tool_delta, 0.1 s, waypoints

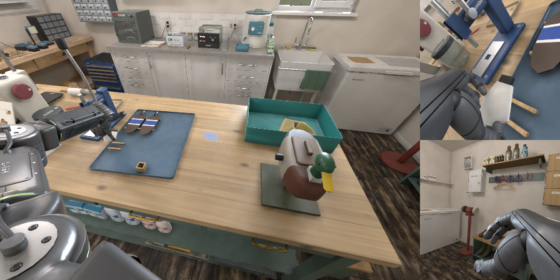R 565 394 117, 29 61 73, 88 -48 6, 34, tips 12 16 104, 20 62 105, 5 62 105, -8 33 55, -18 32 50. L -467 518 581, 1 100 1, 81 0 -58, 30, tips 13 -11 92, 12 -70 92, 5 -38 53, -9 -36 47, -18 -35 43. Base. Head 27 42. Camera 1473, 0 68 74, 100 0 0

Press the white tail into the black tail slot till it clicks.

R500500500501501500499t500499500i500500500m501500500r500500500l501500499 L500499420500499499485t500482495i503520493m500500501r500501500l500500500 B500500500 E498500
